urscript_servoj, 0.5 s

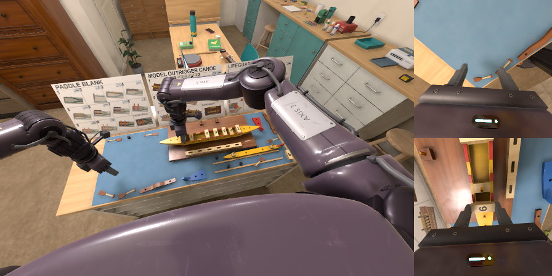R joints 91 -2 -114 63 -68 11 67, 532 26 102, 0 0 -100, -100 1 0, 51. L joints 109 69 -128 110 -68 -1 -97, 415 349 127, 0 0 -100, -72 -70 0, 68. Torso joints 788. Base. Camera 125 -11 686, 53 -11 -84, -20 -98 0
servoj([1.5800, -0.0271, -1.9843, 1.0922, -1.1949, 0.1912, 1.1652]) # right
rq_move(137) # right
servoj([1.8987, 1.2012, -2.2331, 1.9184, -1.1903, -0.0130, -1.6915]) # left
rq_move(98) # left
set_torso([0.788])
set_base([0.000, 0.000, 0.0000])

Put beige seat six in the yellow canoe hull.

servoj([1.5607, -0.0369, -1.9939, 1.0701, -1.1833, 0.1869, 1.1573]) # right
rq_move(160) # right
servoj([1.8982, 1.2002, -2.2331, 1.9171, -1.1898, -0.0123, -1.6918]) # left
set_base([0.000, 0.000, 0.0001])
